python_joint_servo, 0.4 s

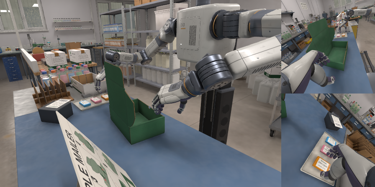R joints 20 50 -23 106 46 -71 16, 531 -319 70, -10 -2 -99, 98 20 -10, 60, tips 15 9 125, 21 84 126, 4 84 126, -12 85 122, -28 87 109. L joints 83 83 -102 108 -46 45 137, 431 292 162, -21 -37 -90, -69 72 -14, 49, tips 15 -15 124, 21 -79 125, 4 -78 125, -13 -79 122, -28 -81 109. Torso joints 778. Base. Camera 743 761 428, -37 -86 -35, -91 41 -5
right.servo_j([0.342, 0.870, -0.393, 1.848, 0.795, -1.248, 0.283])
right.gripper.move(0.060)
right.move_thumb(0.015, 0.009, 0.125)
right.move_index(0.021, 0.084, 0.126)
right.move_middle(0.004, 0.084, 0.126)
right.move_ring(-0.012, 0.085, 0.122)
right.move_little(-0.028, 0.087, 0.109)
left.servo_j([1.445, 1.457, -1.773, 1.880, -0.798, 0.791, 2.397])
left.gripper.move(0.049)
left.move_thumb(0.015, -0.015, 0.124)
left.move_index(0.021, -0.079, 0.125)
left.move_middle(0.004, -0.078, 0.125)
left.move_ring(-0.013, -0.079, 0.122)
left.move_little(-0.028, -0.081, 0.109)
torso.move(0.778)
base.move(0.000, 0.000, 0.000)

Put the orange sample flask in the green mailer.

right.servo_j([0.299, 0.839, -0.417, 1.775, 0.765, -1.156, 0.244])
right.gripper.move(0.058)
right.move_thumb(0.015, 0.012, 0.125)
right.move_index(0.021, 0.081, 0.126)
right.move_middle(0.004, 0.081, 0.126)
right.move_ring(-0.012, 0.082, 0.122)
right.move_little(-0.027, 0.083, 0.109)
left.servo_j([1.386, 1.397, -1.761, 1.741, -0.612, 0.722, 2.414])
